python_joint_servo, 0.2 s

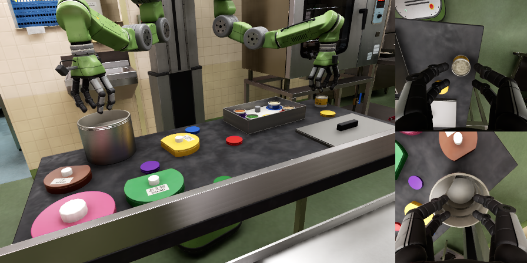R joints 50 -16 88 40 122 146 -141, 353 -522 167, 0 0 -100, -85 -53 0, 46, tips 19 -31 147, 18 31 147, -18 31 146, -18 -31 147. L joints 21 0 57 48 49 -133 -70, 518 362 84, 0 0 -100, 14 99 0, 46, tips 19 31 146, 18 -31 146, -18 -31 146, -18 31 146. Torso joints 782. Base. Camera 1144 -657 376, -79 48 -39, 54 84 -7
right.servo_j([0.876, -0.271, 1.532, 0.690, 2.121, 2.550, -2.456])
right.gripper.move(0.046)
right.move_thumb(0.019, -0.031, 0.147)
right.move_index(0.018, 0.031, 0.147)
right.move_middle(-0.018, 0.031, 0.146)
right.move_ring(-0.018, -0.031, 0.147)
left.servo_j([0.360, 0.003, 1.000, 0.836, 0.851, -2.317, -1.217])
left.gripper.move(0.046)
left.move_thumb(0.019, 0.031, 0.146)
left.move_index(0.018, -0.031, 0.146)
left.move_middle(-0.018, -0.031, 0.146)
left.move_ring(-0.018, 0.031, 0.146)
torso.move(0.782)
base.move(0.000, 0.000, 0.000)

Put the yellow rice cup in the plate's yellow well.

right.servo_j([0.875, -0.271, 1.531, 0.690, 2.120, 2.550, -2.455])
right.move_index(0.018, 0.031, 0.146)
right.move_middle(-0.018, 0.031, 0.147)
right.move_ring(-0.018, -0.031, 0.146)
left.servo_j([0.361, 0.013, 0.953, 0.843, 0.818, -2.267, -1.251])
